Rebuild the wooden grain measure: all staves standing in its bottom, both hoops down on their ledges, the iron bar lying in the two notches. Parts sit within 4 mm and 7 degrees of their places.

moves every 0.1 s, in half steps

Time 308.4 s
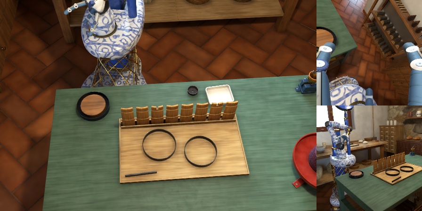C557 R410778544434561456438490578142t500418647i571541647m429541647e401722633

hold
R500496500
R500484500e500484500
R500470500e500468500
R500458500e500458500
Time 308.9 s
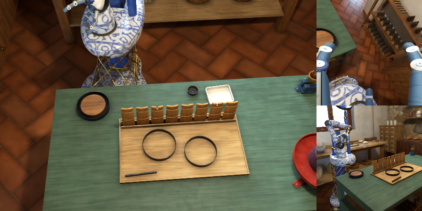C557 R410773544434561456438490578142t500418647i571541647m429541647e401719633

R500448500e498458502
R500448500e498458502
R500456500e500458500
R500458500e500458500
R500458500e500458500
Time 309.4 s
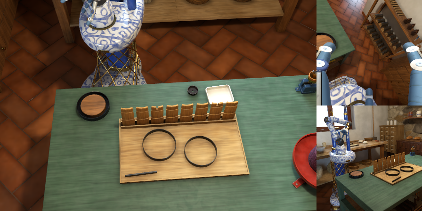C557 R410760544434561456438490578142t500418647i571541647m429541647e401708634

R500456500e500458500
R500458498e500458500
R500460498e500458500
R500462500e500458500
R500468500e502456500
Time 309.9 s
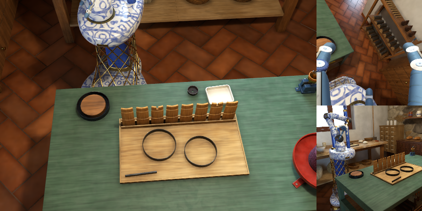C557 R410749544434561456438490578142t500418647i571541647m429541647e401696633

R500480500e502466498
hold
hold
hold
hold
hold
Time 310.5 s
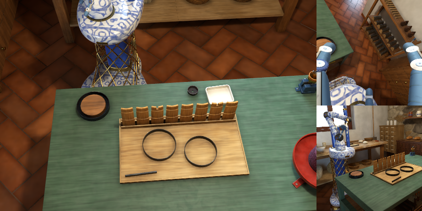C557 R410748544434561456438490578142t500418647i571541647m429541647e401692633

B502504501
B505513504
B509524508
B513533511
B516541514
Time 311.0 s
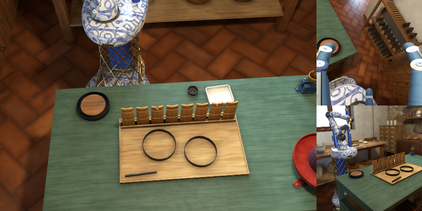C557 R420748539435561454436490576142t500418647i571541647m429541647e409692628

B519549516
B521555518
B522559519
B523562520
B524564521
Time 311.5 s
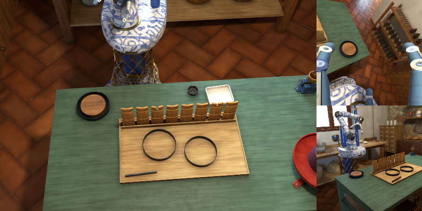C557 R453748525439561450431490572142t500418647i571541647m429541647e437692613

B524563521
B523560520
B521555518
B519549516
B516542514
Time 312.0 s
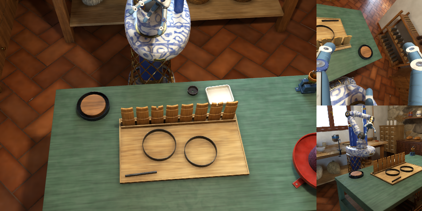C557 R490748513442561446426489567142t500418647i571541647m429541647e466692600

B513534511
B510525508
B506515505
hold
hold
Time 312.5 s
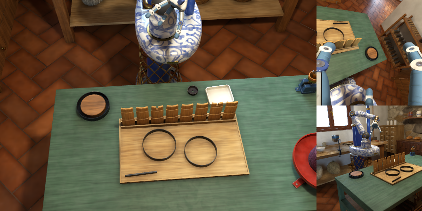C557 R504748509444561444425489565142t500418647i571541647m429541647e478692595

hold
hold
hold
hold
hold
R500500496
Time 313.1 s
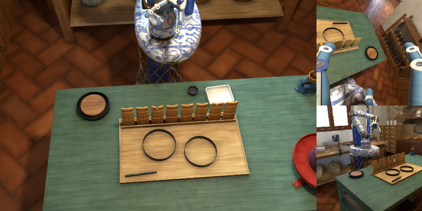C557 R503748509444561444425490565142t500418647i571541647m429541647e478692595

R501496486496500498500
R501492466490498495500
R501490446483496491500e503494486
R502486426477494488500e502490478
R502482409473492486500e506488475
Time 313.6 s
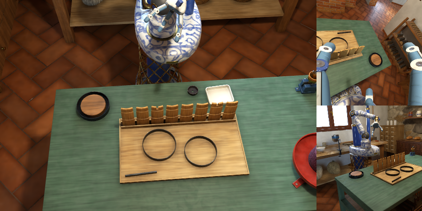C557 R503746497448558437423501564142t500418647i571541647m429541647e479690592

R503478395469490485500e510488471
R500478386467486485500e511486469
R497482380468480483500e511486467
R498488382470476483500e513486463
R498498386477472484500e515486461
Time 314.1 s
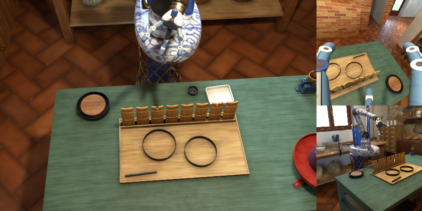C557 R504741467466545417418529549142t500418647i571541647m429541647e483686583

R499516396485468487500e518486454
R502538409495464488500
R511564425509462489500
R521594442526464494500
R525620462540468500500
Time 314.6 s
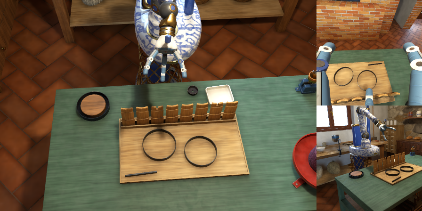C557 R507754443497550413410537524142t500418647i571541647m429541647e492682566

R521632482551476506500
R506628501557486513500e610508408
R483616518556496523500e609520416
R456600530555508533500e606528424
R441572535551514538500e605536437
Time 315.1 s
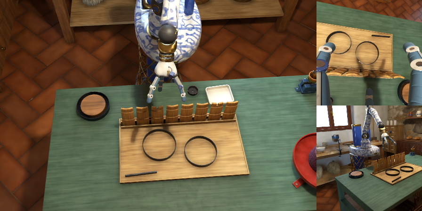C557 R505787445493585447405509528142t500418647i571541647m429541647e519685543

R427546539544520544500e602544447
R423520537536524547500e595548458
R424496531528524548500e585548464
R432478526520524548500e574546473
R442466521514522545500e565544480
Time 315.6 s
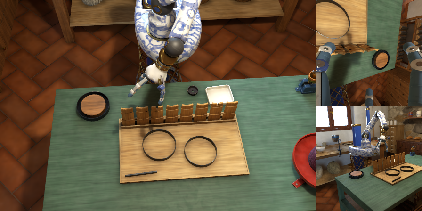C557 R484792455449584481419461543142t500418647i571541647m429541647e542696532

R455464514509518539500e553540485
R471468509505512530500e539532491
R480476506502508522500e528522496
R490486503501504512500
hold
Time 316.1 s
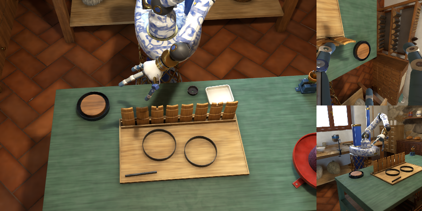C557 R476784458429570491436441549142t500418647i571541647m429541647e551703530

hold
hold
Rt500504500i496498500m504498500
R500502500t500510500i491495500m509495500
R500504500t500512500i490494500m510494500
R500506498t500510500i491495500m509495500
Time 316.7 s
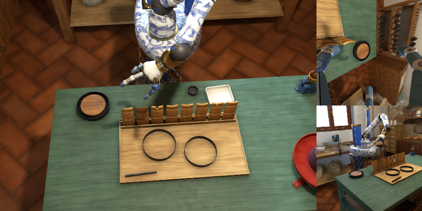C557 R476784458429569491436440548126t500429647i561535647m439535647e551703529

R500506498t500507500i491495500m509495500
R500506498t500506500i491495500m509495500
R500508498t500505500i491495500m509495500
R500508496t500506500i491495500m509495500
R500510496t500507500i491494500m509494500
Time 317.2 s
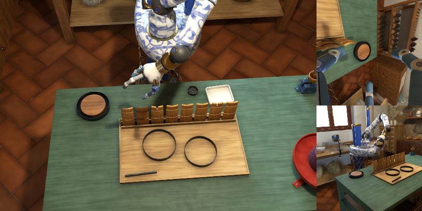C557 R476787457428569491436440549100t500439647i548528647m452528647e552705528

R500510496t500508500i491494500m509494500
R498512496t500508500i490494500m510494500
R498514496t500508500i490494500m510494500
R498514496t500508500i489494500m511494500
R500514496t500508500i489494500m511494500
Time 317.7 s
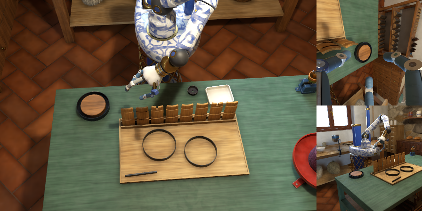C557 R475790456428569491436440549069t500451647i534519647m466519647e552707525

R500516496t500511500i489494500m511494500
R499518494t500512500i489494500m511494500
R497518494t500512500i495497500m505497500
R497518494t500513499i494497499m506497499
R499518494t500513499
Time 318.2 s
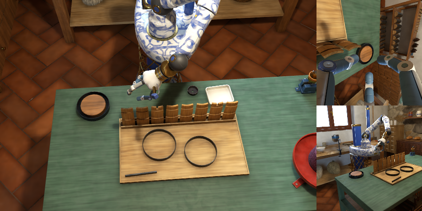C557 R475795455428569491436440548039t500469647i523513647m477513647e553710522

R499518494t500504499i493496498m507496498
R497518494t500512495i480489491m520489491
R497516494t500503500i500500501m500500501
R497514494t500508498i493496497m507496497
R497514494t500496503i510505504m490505504
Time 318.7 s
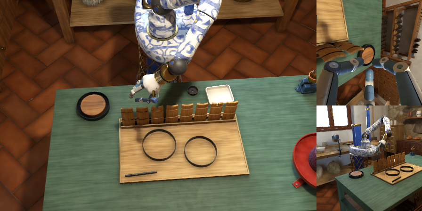C557 R474800453428569491436440549017t500480644i513508644m487508644e554713519

R500514496t500498502
R500514496i507504503m493504503
R500512496
R498510496
R498510496
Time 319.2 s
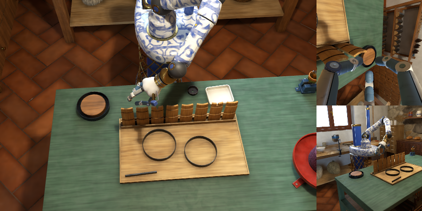C557 R474803452429569491436440549030t500477647i520511647m480511647e554715516

R500508498
R500508498
R500508498
R500506496
R500506498
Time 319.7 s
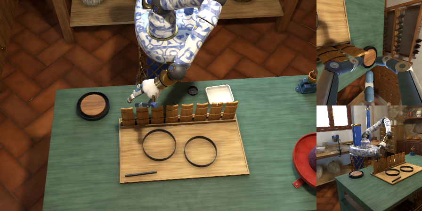C557 R474805451429569491436440549030t500477647i520511647m480511647e554717515

R498506498
hold
R500502500
R500502500
hold
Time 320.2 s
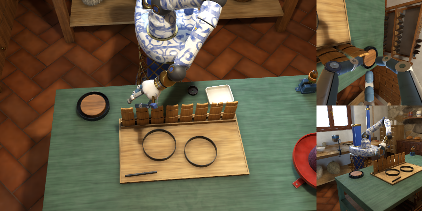C557 R474806451429569491436440549030t500477647i520511647m480511647e554717514

hold
hold
R496506498
R492514497
R488526495
R483536493
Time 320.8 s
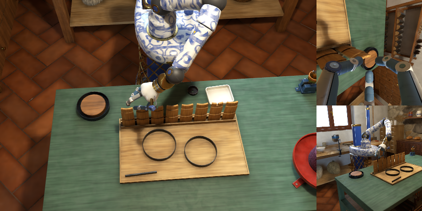C557 R472811450429569491436440549030t500477647i520511647m480511647e554720512

R479542492
R477544492
R480544496
R482538498t500503500i497498500m503498500
R486528499t500505500i495497500m505497500
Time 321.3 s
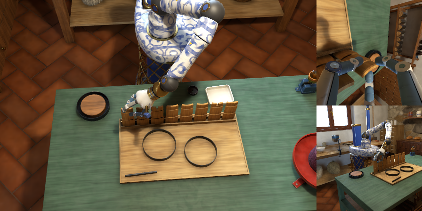C557 R466822449429569491436440549027t500478647i519511647m481511647e553728504

R492518501t500505500
R496508500t500505500i495497500m505497500
Rt500505500i495497500m505497500
Rt500505500i495497500m505497500
Rt500505500i495497500m505497500
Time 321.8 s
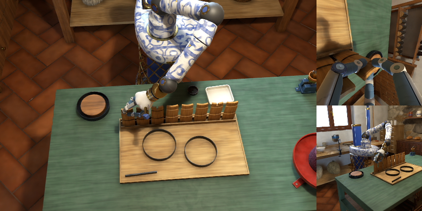C557 R466824449429570491436440549012t500486647i512507647m487507648e552729503

Rt500506499i499500499m501500499
Rt500506500
Rt500501499i496499498m505497498
Rt500505496i488494494m514492493
Rt500511493i481489489m522487487
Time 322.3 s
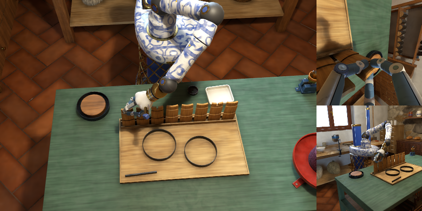C557 R466824449429570491436440549006t500490646i509503645m488507647e552729503

Rt500516491i478489486m525486483
Ri482494490
Ri483496491m525485483
R500496502m523485484
R500484502i483496490
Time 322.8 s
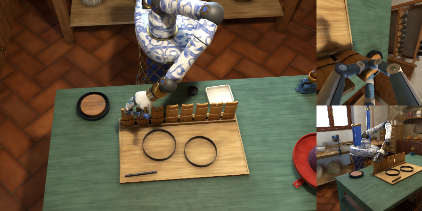C557 R466823449429570491436441549003t500491645i506501645m489507647e552729503

R498468500i483497490m523484483
R496462500
R490462503i483498490
R469474509m523483483
R441490515500498500500
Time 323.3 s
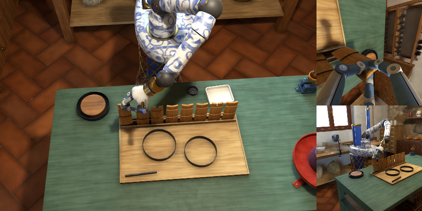C557 R461815450429570491436441548002t500492645i506501644m488506647e550723505

R414502522i483498491
R394506525498498498500i483499491
R384504528498496498500
R386500528
R400498527
